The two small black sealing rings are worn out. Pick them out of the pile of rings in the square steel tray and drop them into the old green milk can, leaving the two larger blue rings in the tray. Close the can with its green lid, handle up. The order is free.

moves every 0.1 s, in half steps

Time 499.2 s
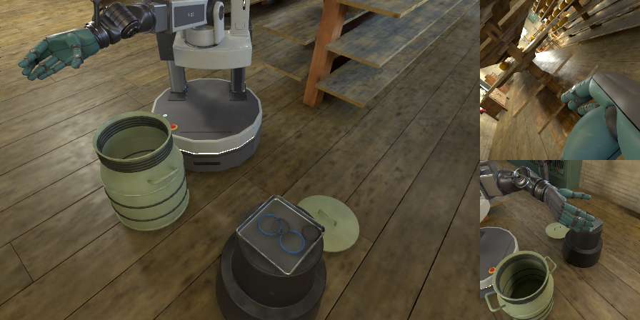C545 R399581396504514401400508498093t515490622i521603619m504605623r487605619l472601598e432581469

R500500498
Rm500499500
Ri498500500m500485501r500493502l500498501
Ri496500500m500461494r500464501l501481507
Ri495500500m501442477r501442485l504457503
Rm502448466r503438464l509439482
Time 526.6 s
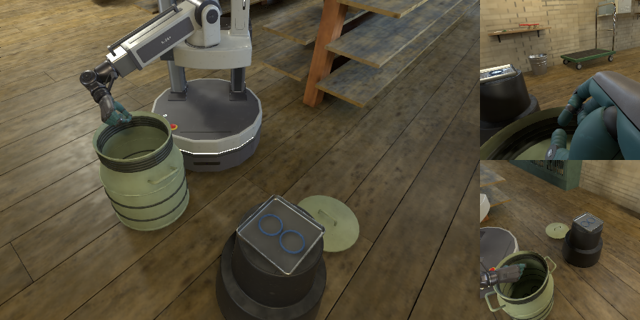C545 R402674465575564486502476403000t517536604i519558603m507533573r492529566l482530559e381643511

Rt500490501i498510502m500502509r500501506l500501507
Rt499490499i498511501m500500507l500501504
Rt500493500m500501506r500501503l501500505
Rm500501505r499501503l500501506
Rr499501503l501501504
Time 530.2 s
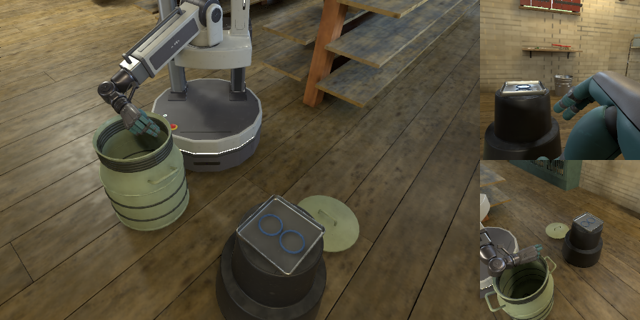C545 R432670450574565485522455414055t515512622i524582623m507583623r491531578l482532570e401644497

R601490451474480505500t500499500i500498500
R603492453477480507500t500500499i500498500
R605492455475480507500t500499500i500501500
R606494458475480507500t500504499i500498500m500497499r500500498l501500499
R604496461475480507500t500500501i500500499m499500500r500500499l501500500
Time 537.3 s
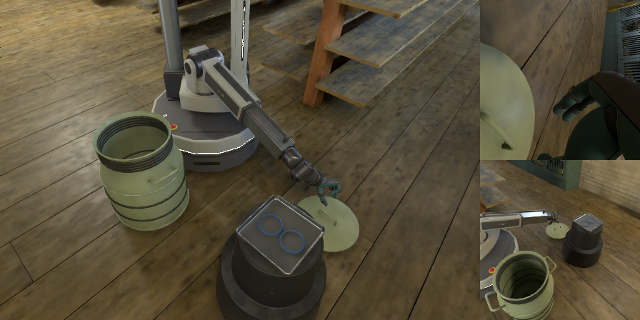C545 R608753438537582456577500564050t515515622i524580623m506580623r491531578l482532570e555704458

hold
hold
hold
hold
R501514496500498500500t500501500i500498500m500499500
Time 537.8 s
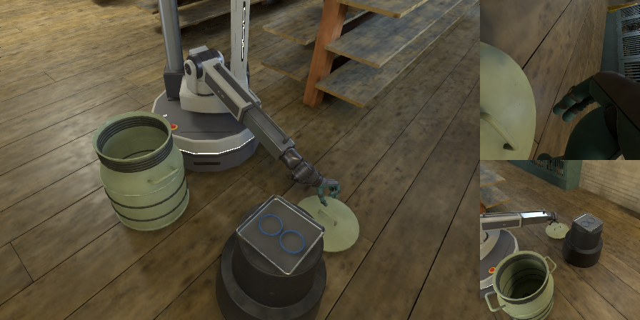C545 R608754438537582456577500564050t515515622i524580623m506580623r491531578l482532570e555705458

R505530493500496500500t500504500m500498500
R509550489500494500500t501517496i499491499m500491498r500499497l501500498
R510564487500494500500t500502500i500497500m500498500r500500501l501500501
R512574486500494500500t500500501i500498500m500497500r500500501
R512572486t500499501i500500501r500500501l500501501
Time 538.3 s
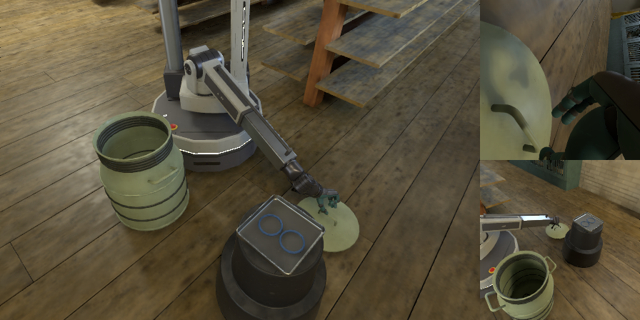C545 R610769435539582457574500568039t515521622i523575623m506575622r491531578l482532571e558716454

R509560489t501516496i500492499m500492498r500499497l501500498
R505544493t500501500i500498500m500498500r500500499l500501500
R503534496t500502500i500496500m500499500
R504524498t500504499i500495499m500498500r500499497l501500498
R502512498t500497501i501500500m500501501r500500501l501500501
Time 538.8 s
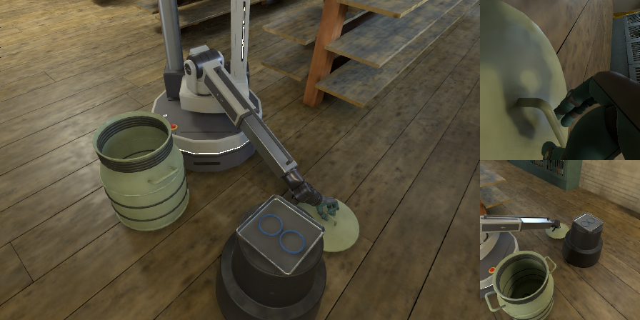C545 R612779433539582457573500568024t516530620i523567622m506570622r492531576l482532569e560727451

R500504500i500502500m500500501r500500501
hold
Rt499502500i500498500m500498500
Rt500505500m500495500
Ri500496500m500495500
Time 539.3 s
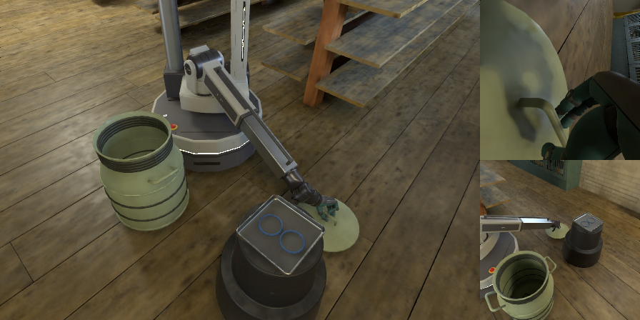C545 R612779433539582457574500568025t515528622i524568623m506568623r492531578l482532570e560727451

Rt500504500i500497500m500495500
Rt500504500i500497500m500495500
Rt500504500i500497500m500495500
Rt500504500i500497500m500495500
Rt500504500i500497500m500495500
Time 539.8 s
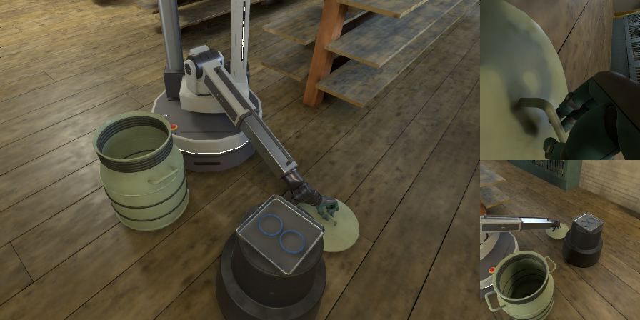C545 R612779433539582457574500568013t515534622i524563623m506561623r492531578l482532570e560727451

Rt500504500i500496500m500495500
Ri500496499m500495500
Rt500503500i500496499m500495500
Rt499504500m500500499
Ri500501500m500500499
Rt500499500i500501500
hold
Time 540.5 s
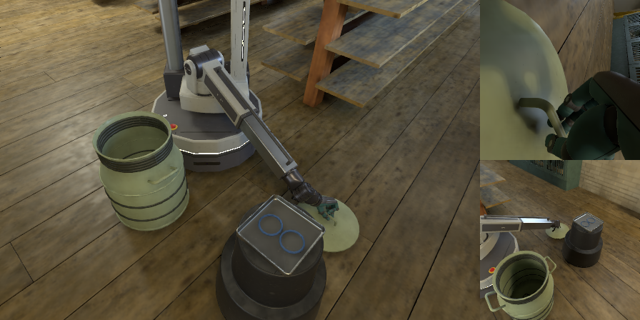C545 R612779433539582457574500568006t515538622i524559622m507558623r492531578l482532570e560727451

hold
Ri500501501
Rt501516494i499498500m499493497r500500498l500500499
Rt504530485i498490497m499485493r500499496l501499497
Rt505534480i497486494m498482490l502499496
Ri498488495m498481489r500499496l502499496
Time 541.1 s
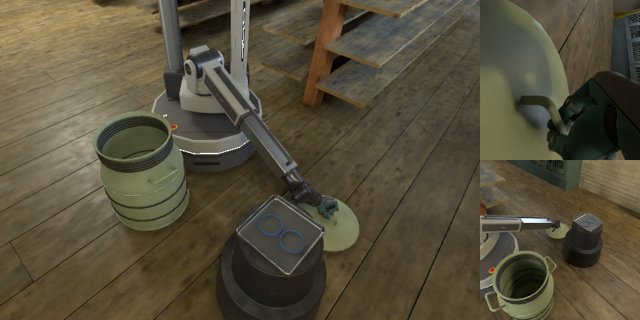C545 R612780433539582457573500568000t516544620i522555621m509556623r492531576l482531568e560728451

Rt504529481i498489495m496479487r500499496l502500496
Rt504530480i499487495m496478486r500499496l501499496
Rt504528481m498479487r500499496l501499496
Rt504527482i498486494m498482489r500499496l501499496
Rt503527483i496485494m499485491r500499496
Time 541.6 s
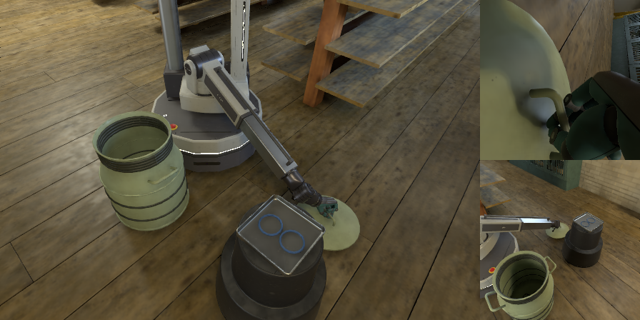C545 R612780433539582457574500568000t518548618i524555621m506550620r492529571l484530561e560728451

Rt502527483r500499496l500500498
R500492502i498483493r500499496
R500490502
Rm499485491r500500496l500501499
Rt500529481i493489496
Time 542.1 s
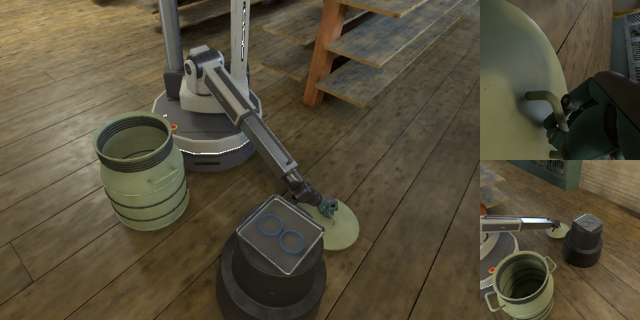C545 R612779433539582457574500568000t519546619i528552620m506551621r492528567l483530558e560727451

Rt501533480i492486494m498480489l500501499
Rt500529484i493487495m498482491r500500497l501501499
R500492500t499523489i495488495m498485493
R500486500r500501498
R498478502t501524487i500484494
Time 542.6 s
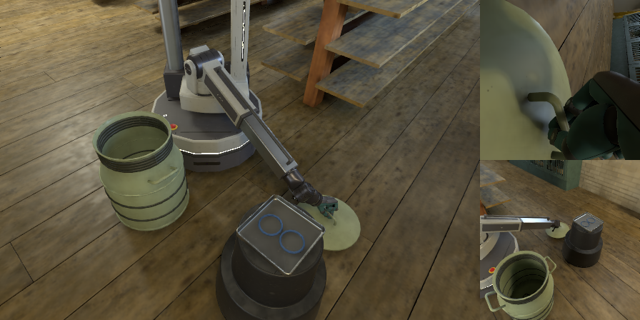C545 R612778433539582457574500568000t516546621i521555621m506549622r492528564l483531556e560727451

R498472502t501525486l500500501
R498462502t501528483i497484493m498485490
R500456500t501533479m497482488r499500499
R500454500t503534477i495484493m497479486
R500456500t507536474m498481487
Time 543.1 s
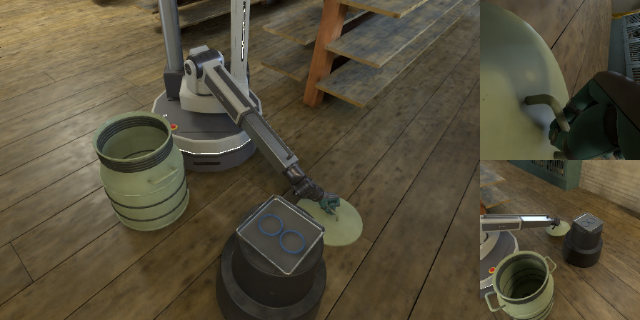C545 R612770433539582457573500568000t515547621i519556621m506549622r492529564l483531556e560719452

R498460500i501480492m498482488
R498468500t505535475
R498478500
Ri498482492
hold
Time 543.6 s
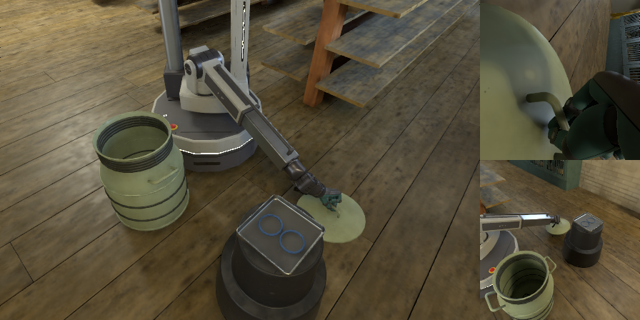C545 R612764433539582457574500568000t517547620i522555621m506548621r492529564l483531556e559714452

hold
Rt504536475m498481488
Ri494485493m497480487
R500496500t505537475i494484493m497479487
R500498500
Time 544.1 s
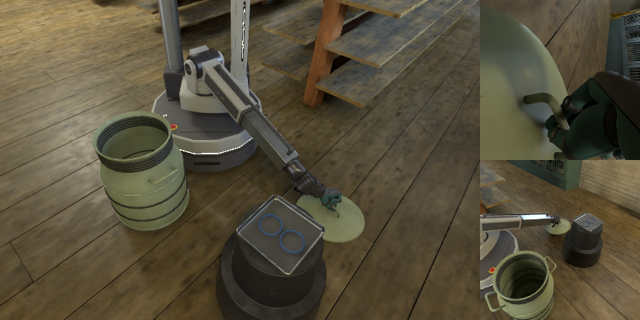C545 R612764433539582457574500568000t517548620i524554621m506548622r492529564l483531556e559714452

R500498500i495481492
Ri497478490
hold
hold
hold
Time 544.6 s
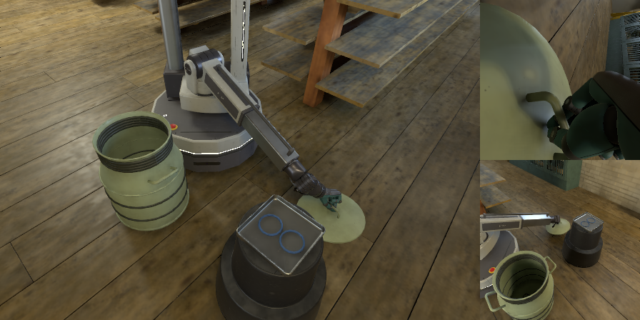C545 R612765433539582457574500568000t517548621i523555621m506547622r492529564l483531556e559714452

R500488500e500490498
R500480500e500482498
R498470500e500472500
R498464502e498466500
R498456502e500458500
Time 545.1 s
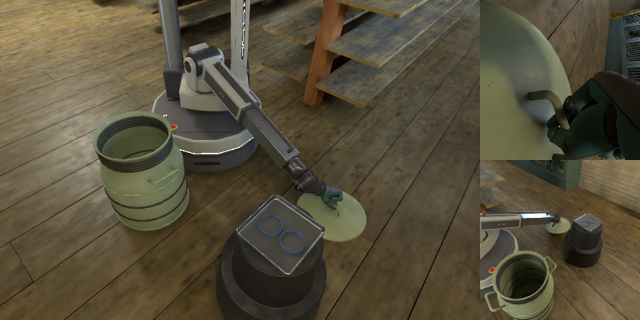C545 R612760433539582457574500568000t517548621i523555621m506547622r492529564l483531556e559710452

R500464500e500466498
R500462500e500464498
R500460500t504537474i496480491m497480486e500462500
R498456502
hold
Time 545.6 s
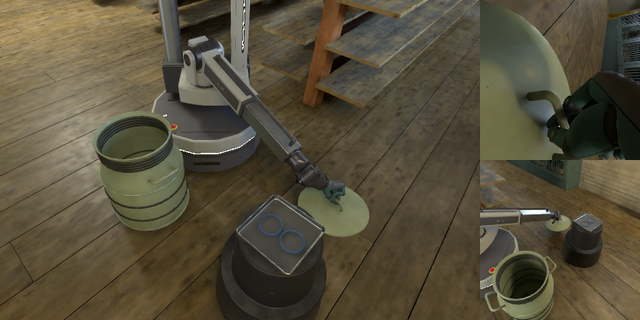C545 R612750433539582457574500568000t517548621i524555621m506547622r492529564l483531556e559701452

Re500488500
R500476500e500476498
R500454500e500456498
R498454500e500456500
R498456500e500458500
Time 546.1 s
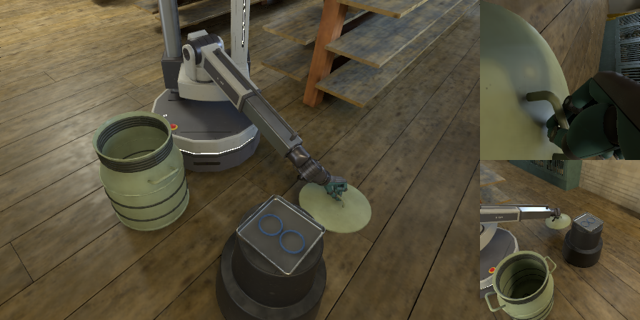C545 R612744433539582457574500568000t517548621i524555621m506547622r492529564l483531556e559694452

R500460500e500460498
R500452500e502454500
R498452500e500454500
R498456500e498458498
R498456500e500456498
